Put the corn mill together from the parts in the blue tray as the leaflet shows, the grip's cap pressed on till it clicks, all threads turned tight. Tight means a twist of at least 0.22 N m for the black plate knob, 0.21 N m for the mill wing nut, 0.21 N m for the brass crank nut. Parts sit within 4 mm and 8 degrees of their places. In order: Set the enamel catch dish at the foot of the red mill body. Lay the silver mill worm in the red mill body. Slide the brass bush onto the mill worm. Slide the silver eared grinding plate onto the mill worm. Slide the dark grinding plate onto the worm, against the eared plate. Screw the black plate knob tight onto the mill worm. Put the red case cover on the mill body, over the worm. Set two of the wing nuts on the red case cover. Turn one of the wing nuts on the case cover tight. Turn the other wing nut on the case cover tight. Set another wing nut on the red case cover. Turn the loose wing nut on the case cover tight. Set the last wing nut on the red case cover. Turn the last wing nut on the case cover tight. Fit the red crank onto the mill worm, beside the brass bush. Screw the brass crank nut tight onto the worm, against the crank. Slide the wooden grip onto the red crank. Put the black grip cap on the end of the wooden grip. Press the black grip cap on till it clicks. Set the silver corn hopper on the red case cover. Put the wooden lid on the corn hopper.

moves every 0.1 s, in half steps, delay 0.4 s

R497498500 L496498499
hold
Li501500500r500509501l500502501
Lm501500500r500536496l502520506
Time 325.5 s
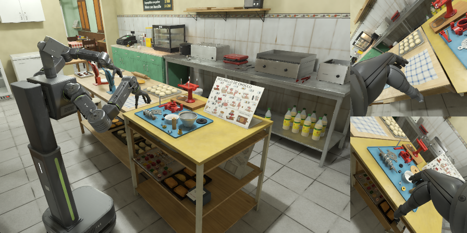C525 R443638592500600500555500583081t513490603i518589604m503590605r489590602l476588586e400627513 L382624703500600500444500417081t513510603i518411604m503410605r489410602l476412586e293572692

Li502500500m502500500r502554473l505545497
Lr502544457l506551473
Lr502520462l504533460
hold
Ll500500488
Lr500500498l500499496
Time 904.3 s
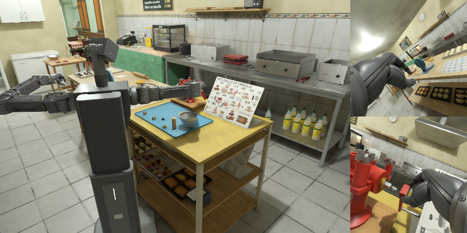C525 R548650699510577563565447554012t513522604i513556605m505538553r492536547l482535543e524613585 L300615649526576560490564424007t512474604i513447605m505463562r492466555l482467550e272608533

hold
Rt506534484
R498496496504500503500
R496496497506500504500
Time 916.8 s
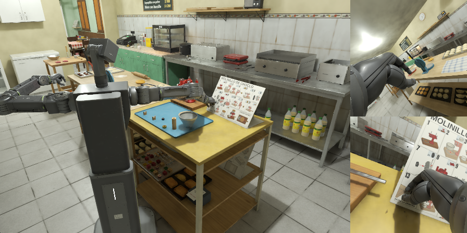C525 R565680682508589545585470544005t512527605i513552606m505537562r492534555l482533550e523617586 L300615649526576560491564424007t512474604i513447605m505463562r492466555l482467550e272609533

R485490487
hold
hold
hold
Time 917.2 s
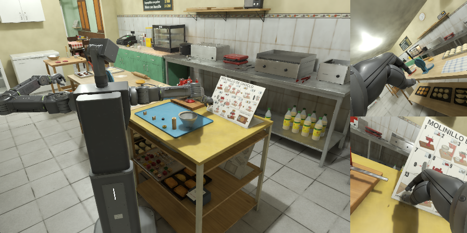C525 R560678678508589545585470543004t512527605i513551605m505537562r492534555l482533550e525615580 L300614649526576560491564424007t512474604i513447605m505463562r492466555l482467550e272609533

hold
Lt500501500i500498501m500500501
Lt500509502i500489503m500499510
Lt500521502i503477502m499488529
Lt500530500i506473500m499469539
Lt500527497i506475496m500452531
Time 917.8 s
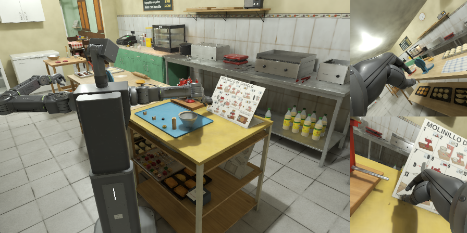C525 R559677677508589545585470544004t512527605i513552605m505537562r492534555l482533550e526614579 L300615649526576560490564424007t512474604i513447605m505463562r492466555l482467550e272609533

Li505485497m501461514
Lt500508498m501475502
hold
hold
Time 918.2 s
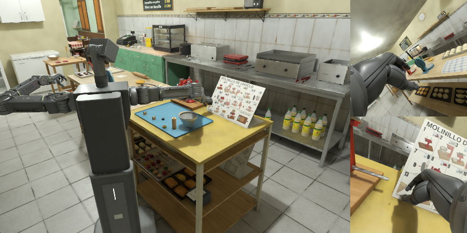C525 R559677677508589545585470544004t512527605i513552605m505537562r492534555l482533550e526614579 L300615649526576560491564424053t512498606i517421607m504445599r492466555l482467550e272609533

hold
R499492498e499492503 L499492498e501492502
R499478498e499478503 L499478498e501478502
R499458498e499462503 L499458498e501462502
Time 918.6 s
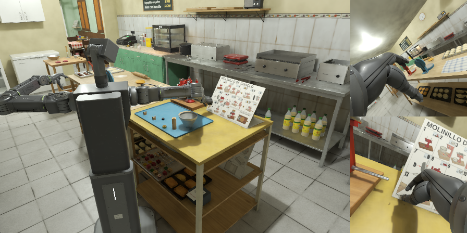C525 R559677677508589545585470544004t512527605i513552605m505537562r492534555l482533550e526614579 L300615649526576560491564424081t512510603i520411604m505412605r492466555l482467550e272609533

R501442497e501450497 L500442496e501450502
R501434497e501446497 L500436496e499446503
R501436497e501446497 L500438496e499446503
R499442498e500448500 L499444498e499446503
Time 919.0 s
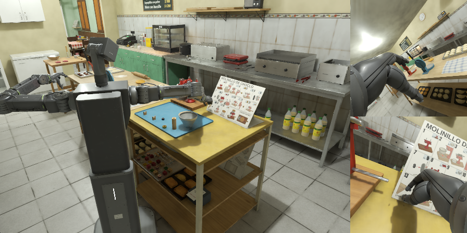C525 R559675678508589545585470544004t512527605i513552605m505537562r492534555l482533550e526613579 L300612649526576560491564424081t512510603i520411604m505411605r492466555l482467550e272607533

R499446498e499448503 L499446498e501446502
R499446498e499446503 L499446498e501446502
R499446498e499446503 L499446498e500446500
R499452498e498448505 L498454496e500446500
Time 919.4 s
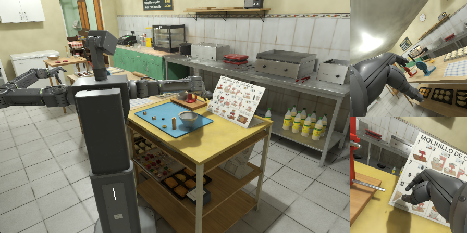C525 R560665677508589545585470544004t512527605i513552605m505537562r492534555l482533550e526605579 L300602649526576560490564424081t512510603i520411604m505411605r492466555l482467550e272599533

R499466498e497458508 L498466496e500456500
hold
hold
hold
